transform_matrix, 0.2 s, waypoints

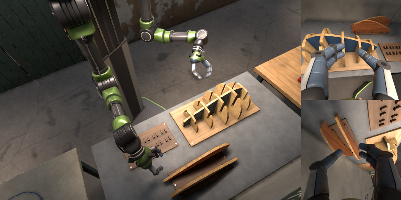R 568 -404 228, 36 35 -87, -69 73 1, 39, tips 0 -29 146, 12 27 147, -12 27 147. L 510 145 252, 71 -50 -50, -57 -82 0, 30, tips 0 24 145, 12 -23 147, -12 -23 147. Base. Camera 725 -541 1044, -40 40 -83, 80 59 -11
right matrix: -0.632 -0.689 0.355 0.568 -0.595 0.725 0.347 -0.404 -0.497 0.008 -0.868 0.228; gripper: 0.039; thumb: 0.000 -0.029 0.146; index: 0.012 0.027 0.147; middle: -0.012 0.027 0.147
left matrix: 0.410 -0.575 0.708 0.510 -0.287 -0.818 -0.498 0.145 0.866 0.001 -0.500 0.252; gripper: 0.030; thumb: 0.000 0.024 0.145; index: 0.012 -0.023 0.147; middle: -0.012 -0.023 0.147
base: 0.000 0.000 0.000

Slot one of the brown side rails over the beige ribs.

right matrix: -0.632 -0.688 0.355 0.568 -0.595 0.725 0.347 -0.404 -0.497 0.008 -0.868 0.228
left matrix: 0.410 -0.575 0.708 0.510 -0.287 -0.818 -0.498 0.144 0.866 0.001 -0.501 0.252
base: 0.016 -0.017 0.112
